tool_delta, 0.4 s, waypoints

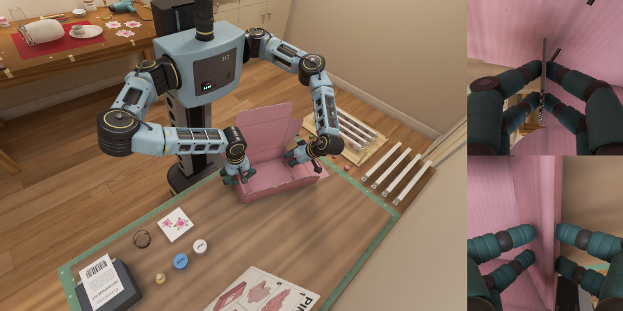R 64 716 479, 15 99 6, -93 16 -32, 14, tips 18 -15 113, 19 15 115, -19 15 115, -19 -17 127. L 277 727 598, -33 85 41, -78 0 -63, 0, tips 18 4 130, 19 -8 131, -19 -10 131, -19 2 128. Base. Camera 782, 5 77 64, 100 -6 0

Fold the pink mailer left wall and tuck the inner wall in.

R499499502499500500532t500480502i500525499m500524499r500481479 L501499500500500500500t500473481i500540466m501539474r501467470 B500500500
